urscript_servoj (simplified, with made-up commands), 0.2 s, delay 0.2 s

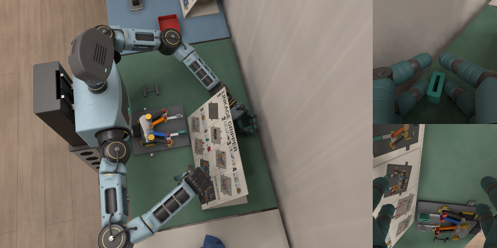R joints 70 100 -66 130 -70 86 21, 322 -323 146, -4 26 -96, -99 -17 0, 103, tips 19 -60 131, 19 59 131, -19 60 131, -19 -60 131. L joints 71 9 -102 60 -145 0 -45, 629 -132 33, 53 -76 -37, -82 -57 0, 6, tips 19 12 130, 19 -11 130, -19 -13 131, -19 17 131. Torso joints 661. Base. Camera 275 -578 1371, 5 36 -93, 98 -18 -2
right: servoj([1.2289, 1.7434, -1.1454, 2.2697, -1.2250, 1.5015, 0.3655])
right: rq_move(20)
right: set_thumb([0.019, -0.060, 0.131])
right: set_index([0.019, 0.059, 0.131])
right: set_middle([-0.019, 0.060, 0.131])
right: set_ring([-0.019, -0.060, 0.131])
left: servoj([1.2414, 0.1581, -1.7840, 1.0539, -2.5232, -0.0053, -0.7900])
left: rq_move(240)
left: set_thumb([0.019, 0.012, 0.130])
left: set_index([0.019, -0.011, 0.130])
left: set_middle([-0.019, -0.013, 0.131])
left: set_ring([-0.019, 0.017, 0.131])
set_torso([0.661])
set_base([0.000, 0.000, 0.0000])

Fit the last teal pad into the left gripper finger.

right: rq_move(19)
right: set_index([0.019, 0.060, 0.131])
left: servoj([1.2656, 0.1831, -1.7829, 1.1015, -2.5153, 0.0170, -0.7846])
left: set_middle([-0.019, -0.010, 0.130])
left: set_ring([-0.019, 0.014, 0.130])
set_base([0.000, 0.000, 0.0002])
